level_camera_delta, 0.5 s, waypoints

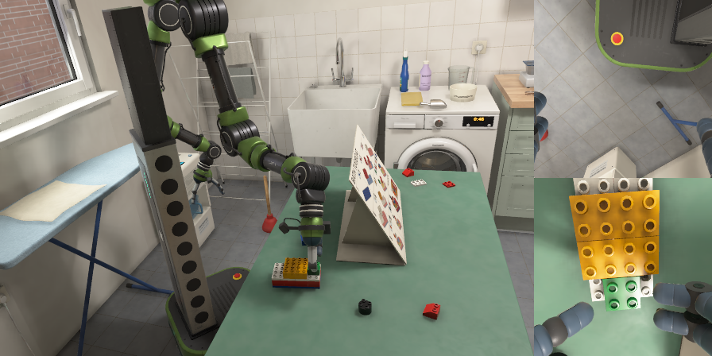R 53 687 849, 1 100 4, 14 -4 99, 45, tips 0 -31 129, 12 31 130, -12 31 130. L -387 905 1692, 4 100 1, -89 4 -46, 126, tips 0 75 145, 12 -74 147, -12 -74 147. Base. Camera 1627, -5 44 89, 99 11 0

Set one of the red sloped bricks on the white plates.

R500390501500500500501t500499501i500500500m500500500 L500500500i500500500m500500500 B500500500
